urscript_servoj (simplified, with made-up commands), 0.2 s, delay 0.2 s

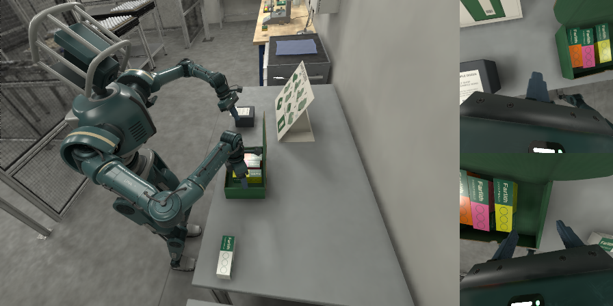R joints 74 33 -76 93 73 -93 38, 505 -135 1003, 9 1 -100, 34 -94 2, 78. L joints 76 60 -76 115 73 -74 28, 487 220 1048, 36 -17 -92, -46 -89 -1, 0. Torso joints 478. Base. Camera 556 -701 1701, -10 71 -69, 99 3 -11
right: servoj([1.2922, 0.5747, -1.3235, 1.6310, 1.2726, -1.6145, 0.6657])
right: rq_move(74)
left: servoj([1.3264, 1.0401, -1.3233, 2.0024, 1.2729, -1.2931, 0.4828])
left: rq_move(255)
set_torso([0.478])
set_base([0.000, 0.000, 0.0000])

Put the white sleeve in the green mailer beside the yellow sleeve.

right: servoj([1.2670, 0.8448, -1.3013, 1.7306, 1.3558, -1.5918, 0.0932])
left: servoj([1.3268, 1.0397, -1.3235, 2.0028, 1.2721, -1.2938, 0.4837])
set_base([0.000, 0.000, 0.0001])
